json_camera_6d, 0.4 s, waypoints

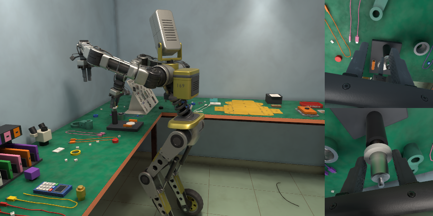R -321 -17 1583, -31 88 37, -37 25 -90, 42. L -473 -181 1513, 1 97 26, 31 -25 92, 35. Base. Camera 540, -1 -97 -26
{"right": {"position": [-0.321, -0.017, 1.583], "rotation": [0.876, 0.412, -0.252, -0.373, 0.245, -0.895], "gripper": 0.042}, "left": {"position": [-0.473, -0.181, 1.513], "rotation": [-0.950, -0.071, 0.304, 0.312, -0.251, 0.916], "gripper": 0.035}, "base": [0.000, 0.000, 0.000]}

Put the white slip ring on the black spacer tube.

{"right": {"position": [-0.321, 0.003, 1.588], "rotation": [0.876, 0.412, -0.252, -0.373, 0.245, -0.895], "gripper": 0.033}, "left": {"position": [-0.473, -0.181, 1.513], "rotation": [-0.948, -0.072, 0.309, 0.317, -0.251, 0.915], "gripper": 0.035}, "base": [0.000, 0.000, 0.000]}
